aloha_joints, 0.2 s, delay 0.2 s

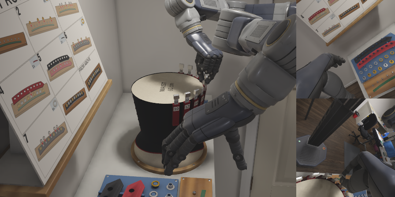R joints 31 85 -72 81 118 -103 -96, 425 -83 299, 13 13 -98, -88 48 -5, 0, tips 15 37 124, 16 54 125, 6 45 63, -10 43 56, -22 42 51. L joints -14 101 72 106 -68 -105 -86, 430 393 363, 0 0 -100, -100 0 0, 96, tips 15 12 123, 21 -106 124, 4 -106 125, -13 -107 122, -28 -104 102. Torso joints 619. Base. Camera 445 861 728, 14 -87 -46, -99 -14 -5
[-0.248, 1.767, 1.252, 1.854, -1.189, -1.824, -1.503, 1.00, 0.015, 0.012, 0.123, 0.021, -0.106, 0.124, 0.004, -0.106, 0.125, -0.013, -0.107, 0.122, -0.028, -0.104, 0.102, 0.536, 1.486, -1.248, 1.418, 2.068, -1.801, -1.683, 0.00, 0.015, 0.037, 0.124, 0.016, 0.054, 0.125, 0.006, 0.045, 0.063, -0.010, 0.043, 0.056, -0.022, 0.042, 0.051, 0.619, 0.000, 0.000, 0.000]

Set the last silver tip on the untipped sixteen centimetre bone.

[-0.250, 1.755, 1.267, 1.863, -1.176, -1.816, -1.511, 1.00, 0.015, 0.012, 0.123, 0.021, -0.106, 0.124, 0.004, -0.106, 0.125, -0.013, -0.107, 0.122, -0.028, -0.104, 0.102, 0.521, 1.478, -1.306, 1.376, 2.070, -1.804, -1.807, 0.00, 0.017, 0.046, 0.121, 0.017, 0.045, 0.122, 0.006, 0.045, 0.062, -0.010, 0.044, 0.055, -0.021, 0.041, 0.052, 0.626, 0.000, 0.000, 0.000]
